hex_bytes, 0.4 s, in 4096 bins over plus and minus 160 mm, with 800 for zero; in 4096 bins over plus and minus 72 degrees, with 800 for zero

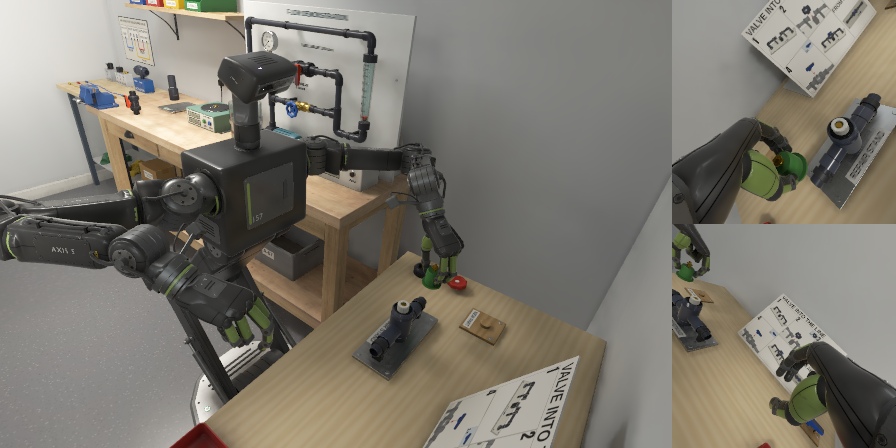R -112 492 441, 33 94 -9, 90 -34 -26, 30, tips 15 24 124, 24 69 125, 7 70 125, -10 40 66, -21 39 60. L 264 563 730, 0 100 0, -48 0 88, 28, tips 15 -25 125, 24 -68 126, 7 -69 126, -9 -41 57, -22 -41 52. Base. Camera 713, 3 51 86, 100 -5 0

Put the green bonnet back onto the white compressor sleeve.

7FC7FE801800800800B01800800800800800800800800800800800800800800800BA871B704800800800DAB8008008008008008008008008007FA7EF7F4800800800800800800
